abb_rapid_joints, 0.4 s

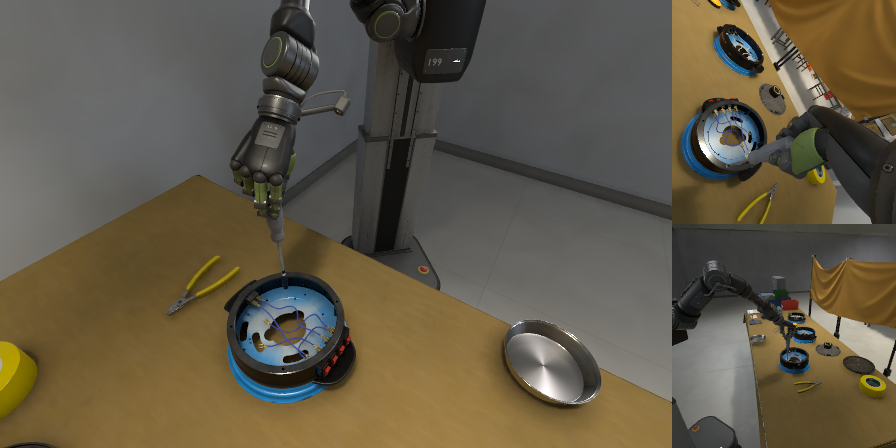R joints 161 38 -24 101 98 13 -131, 487 -448 258, -1 -14 -99, 93 -37 4, 18, tips 19 32 113, 25 65 113, 9 66 114, -12 41 61, -26 46 51. Torso joints 833. Camera 909 -435 579, -73 16 -66, 20 98 2
MoveAbsJ [160.9,37.8,-24.1,101.3,98.0,13.4,-131.0], vmax, fine, tool0;
g_MoveTo 17.7;
Set_thumb [18.7,31.6,112.8];
Set_index [24.8,65.2,113.2];
Set_middle [8.9,65.8,114.2];
Set_ring [-12.0,40.8,61.0];
Set_little [-26.0,45.9,50.6];
Set_torso [832.8];

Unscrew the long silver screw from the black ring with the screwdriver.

MoveAbsJ [152.1,23.0,-22.8,100.6,103.6,21.5,-103.4], vmax, fine, tool0;
g_MoveTo 2.7;
Set_thumb [22.9,70.1,92.0];
Set_index [22.7,46.0,107.3];
Set_middle [5.6,46.5,106.4];
Set_ring [-12.1,41.3,60.8];
Set_little [-25.9,46.0,50.5];
Set_torso [831.7];
